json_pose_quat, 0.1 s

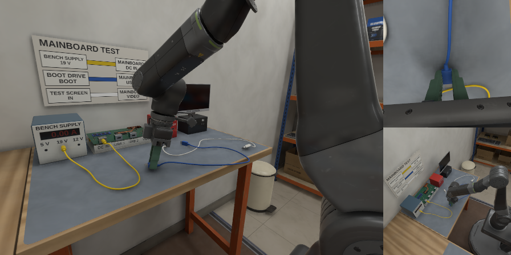R 511 96 20, 7 21 -98, -95 32 0, 15. Base. Camera 68 310 263, 75 -61 -26, -62 -78 3
{"arm": {"position": [0.511, 0.096, 0.020], "rotation": [0.088, -0.578, 0.809, 0.065], "gripper": 0.015}, "base": [0.000, 0.000, 0.000]}

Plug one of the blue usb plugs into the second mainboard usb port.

{"arm": {"position": [0.514, 0.096, 0.042], "rotation": [0.088, -0.536, 0.838, 0.057], "gripper": 0.007}}
